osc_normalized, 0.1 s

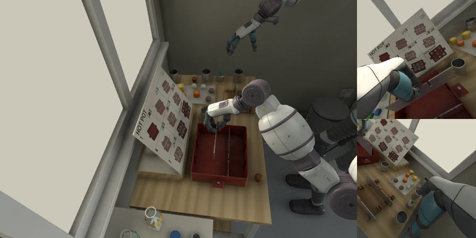R 558 -346 214, 0 0 -100, 96 27 0, 119, tips 21 -14 152, 30 130 154, 6 130 155. L 666 190 172, 6 5 -100, -100 0 -6, 0, tips 22 -48 153, 30 -66 154, 6 -67 154. Base. Camera 654 819 928, 18 -64 -74, -98 -18 -9

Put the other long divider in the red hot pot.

[0.000, 0.000, 0.000, 0.000, 0.000, 0.000, -1.00, 0.000, 0.000, 0.000, 0.000, 0.000, 0.000, 0.000, 0.000, 0.000, 0.026, 0.068, -0.025, 0.000, 0.000, 0.000, 1.00, 0.000, 0.000, 0.000, 0.000, 0.000, 0.000, 0.000, 0.000, 0.000, 0.000, 0.000, 0.000]
